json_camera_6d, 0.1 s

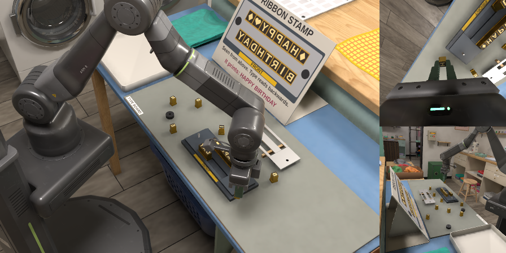R 131 165 1198, 1 70 72, 25 -70 67, 15. Base. Camera 1072, -1 -69 -72
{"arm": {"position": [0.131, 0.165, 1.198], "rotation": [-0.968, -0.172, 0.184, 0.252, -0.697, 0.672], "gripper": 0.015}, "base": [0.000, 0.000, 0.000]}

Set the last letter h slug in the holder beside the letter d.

{"arm": {"position": [0.107, 0.127, 1.234], "rotation": [-0.861, -0.361, 0.358, 0.509, -0.627, 0.591], "gripper": 0.000}, "base": [0.000, 0.000, 0.000]}
